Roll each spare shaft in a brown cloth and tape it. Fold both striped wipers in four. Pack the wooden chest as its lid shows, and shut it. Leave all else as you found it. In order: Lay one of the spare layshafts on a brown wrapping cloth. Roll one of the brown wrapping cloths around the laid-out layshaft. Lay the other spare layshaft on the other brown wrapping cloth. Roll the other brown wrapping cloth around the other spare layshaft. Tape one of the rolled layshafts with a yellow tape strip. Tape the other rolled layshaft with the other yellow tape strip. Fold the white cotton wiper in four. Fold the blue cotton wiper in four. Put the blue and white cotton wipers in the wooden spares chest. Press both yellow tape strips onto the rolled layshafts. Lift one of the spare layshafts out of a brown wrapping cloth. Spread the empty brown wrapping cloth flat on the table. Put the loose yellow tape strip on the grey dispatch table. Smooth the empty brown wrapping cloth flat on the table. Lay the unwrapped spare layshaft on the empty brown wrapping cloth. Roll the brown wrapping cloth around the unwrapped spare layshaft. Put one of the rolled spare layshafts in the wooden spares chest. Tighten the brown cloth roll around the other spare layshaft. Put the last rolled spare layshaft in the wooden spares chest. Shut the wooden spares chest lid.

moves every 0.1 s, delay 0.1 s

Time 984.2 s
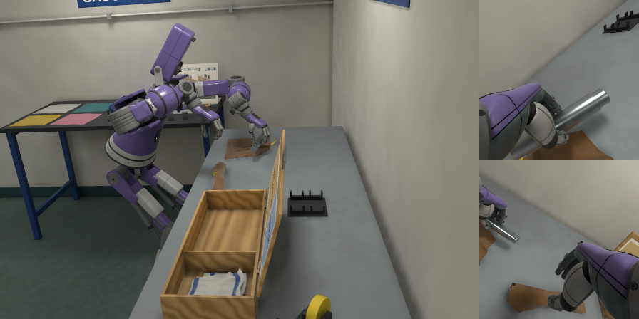C522 R461647698499600500596501471040t515519624i521574625m504574625r488575622e385614653 L509676752498600495404500530025t515473624i522432625m504433625r488432622e476625841

B460501560
B467501549
B477501535
Lt502471489 B485501523
hold
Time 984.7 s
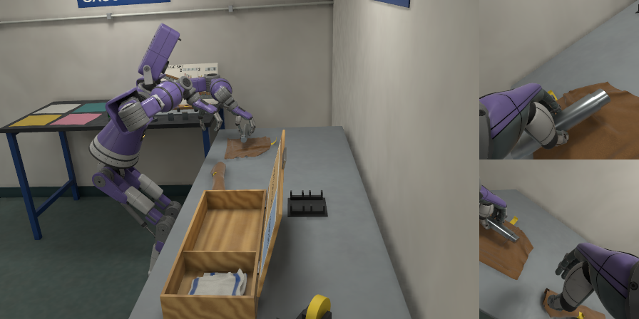C522 R457647719499600500599501488040t515519624i521574625m504574625r488575622e390614660 L495676781499600495401500513025t514473624i522432625m504433625r488432622e452625860

hold
hold
hold
hold
hold
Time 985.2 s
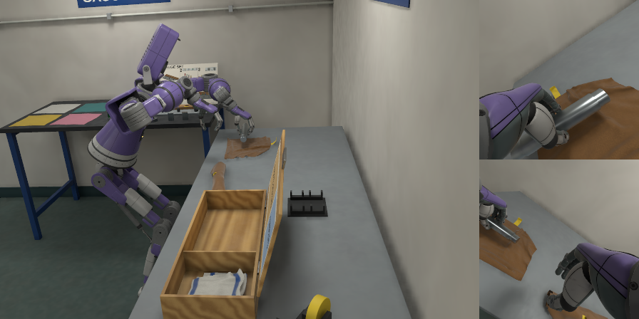C522 R458647720499600500599501490040t515519624i521574625m504574625r488575622e391614661 L495676783499600495401500511025t515473624i522432625m504433625r488433622e450625862

L499496498
L499497496
L499498494499499500500
L499498492
L499499490499498500500
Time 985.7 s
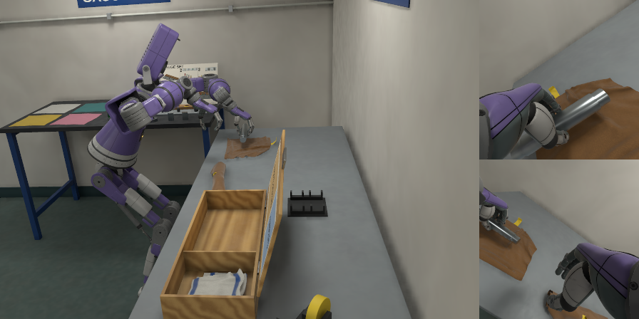C522 R457647720499600500599501490040t515519624i521574625m504574625r488575622e391614661 L494677781499600494401500510025t515473624i522432625m504433625r488433622e451626860

L499501489
L499503490498498500500
L499504491
L499505493498498499500
L499507495
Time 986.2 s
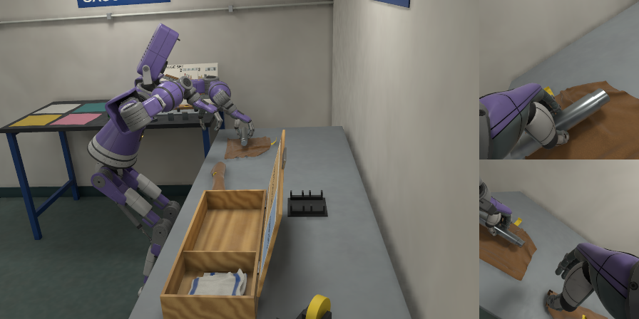C522 R457647720499600500599501490040t515519624i521574625m504574625r488575622e391614661 L494680777499600493400500508025t515473624i522432625m504433625r488433622e452628856

L499508498
L499508499
L499507499
L499506499
L500502500e500500499
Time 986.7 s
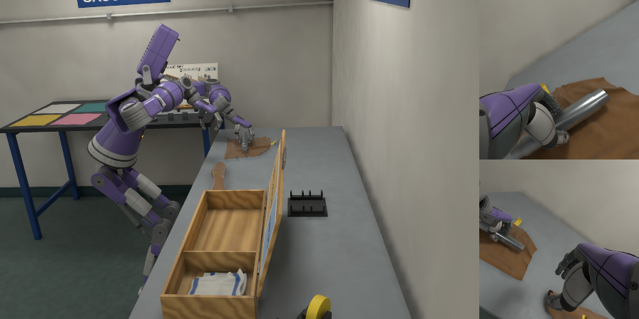C522 R457647721499600500600501490040t515519624i521574625m504574625r488575622e391614661 L494687775500600492400500506025t515473624i522432625m504433625r488433622e452633854

L499500501e500499500
L499498500e500499500
Le500499500
L500495500
Lt503468488i499518495m500511497r500504499
